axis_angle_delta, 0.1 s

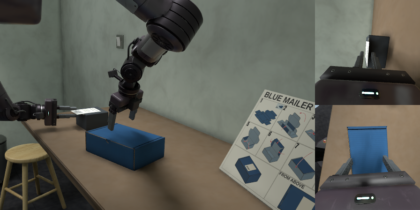R 439 -44 130, 14 38 -92, 99 3 16, 92. L 498 334 76, 89 -45 -7, -6 3 -100, 22. Base. Camera -241 -774 427, 74 63 -23, 65 -76 4

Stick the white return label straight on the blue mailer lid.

right position: 2.9 -2.6 0.6; rotation: -0.98 -0.12 -0.13 4.0
left position: 0.1 0.0 0.0
base: 0.0 0.0 0.0
